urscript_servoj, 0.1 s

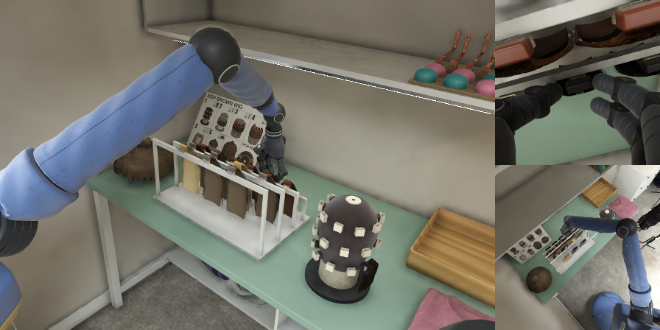R joints -37 136 -1 81 -38 35 80, 792 -770 133, 14 -5 -99, 77 64 8, 33, tips 0 -29 176, 15 26 178, -15 26 178. Torso joints 508. Base. Camera -482 -799 850, 88 9 -47, 12 -99 5
servoj([-0.6427, 2.3753, -0.0240, 1.4192, -0.6679, 0.6100, 1.3925])
rq_move(200)
set_thumb([0.000, -0.029, 0.176])
set_index([0.015, 0.026, 0.178])
set_middle([-0.015, 0.026, 0.178])
set_torso([0.508])
set_base([0.000, 0.000, 0.0000])

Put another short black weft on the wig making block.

servoj([-0.6444, 2.3684, -0.0210, 1.4205, -0.6608, 0.6045, 1.3934])
rq_move(213)
set_thumb([0.000, -0.025, 0.177])
set_index([0.015, 0.021, 0.178])
set_middle([-0.015, 0.021, 0.178])
